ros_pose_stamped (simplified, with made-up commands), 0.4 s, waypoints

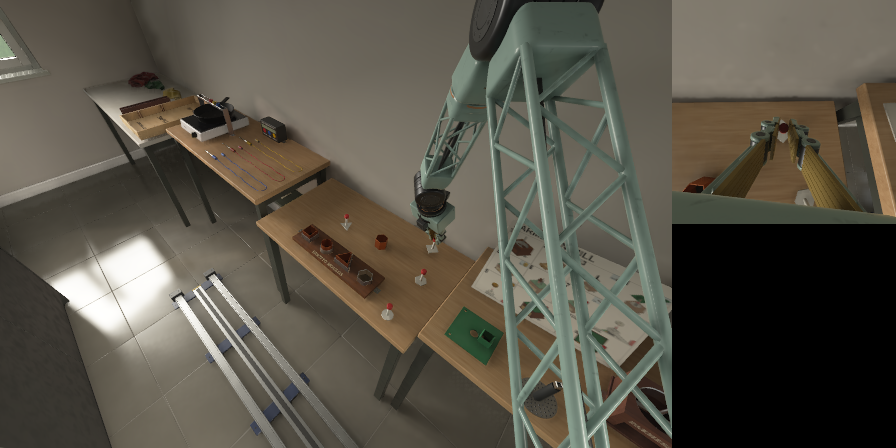R 868 34 95, 34 -28 -90, -64 -77 0, 18. Base. Head 14 45. Camera 59 230 889, 69 18 -70, 25 -97 0
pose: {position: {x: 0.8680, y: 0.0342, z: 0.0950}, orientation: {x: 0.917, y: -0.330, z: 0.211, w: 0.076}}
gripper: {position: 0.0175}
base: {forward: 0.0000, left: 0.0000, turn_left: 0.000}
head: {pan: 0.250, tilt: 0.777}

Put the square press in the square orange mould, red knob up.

pose: {position: {x: 0.8530, y: 0.1841, z: 0.1423}, orientation: {x: 0.948, y: -0.228, z: 0.217, w: 0.053}}
gripper: {position: 0.0115}
base: {forward: 0.0001, left: 0.0000, turn_left: 0.000}
